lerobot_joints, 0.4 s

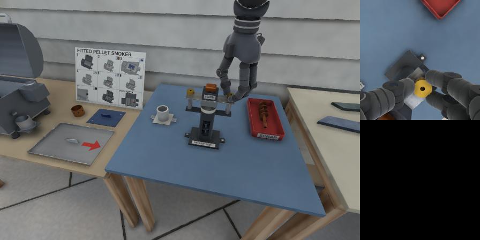R joints 138 15 -114 112 -63 39 -45, 624 51 224, 0 0 -100, -62 -78 0, 14, tips 0 -18 176, 15 16 178, -15 19 177. Torso joints 463. Base. Camera 133 29 508, 70 29 -65, 37 -93 0
{"j1.pos": 138.4, "j2.pos": 14.8, "j3.pos": -114.2, "j4.pos": 111.6, "j5.pos": -62.7, "j6.pos": 39.1, "j7.pos": -45.3, "grip.pos": 9, "thumb_x.pos": 0.0, "thumb_y.pos": -18.3, "thumb_z.pos": 175.8, "index_x.pos": 15.2, "index_y.pos": 16.2, "index_z.pos": 177.8, "middle_x.pos": -15.2, "middle_y.pos": 19.2, "middle_z.pos": 177.5, "t1.pos": 463.4, "forward.pos": 0.0, "left.pos": 0.0, "turn_left.pos": 0.0}

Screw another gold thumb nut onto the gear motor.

{"j1.pos": 137.1, "j2.pos": 15.1, "j3.pos": -112.8, "j4.pos": 111.3, "j5.pos": -64.6, "j6.pos": 38.6, "j7.pos": -31.7, "grip.pos": 0, "thumb_x.pos": 0.0, "thumb_y.pos": -8.2, "thumb_z.pos": 172.8, "index_x.pos": 15.2, "index_y.pos": 7.8, "index_z.pos": 174.7, "middle_x.pos": -15.2, "middle_y.pos": 10.3, "middle_z.pos": 174.5, "t1.pos": 462.8, "forward.pos": 0.0, "left.pos": 0.0, "turn_left.pos": 0.0}
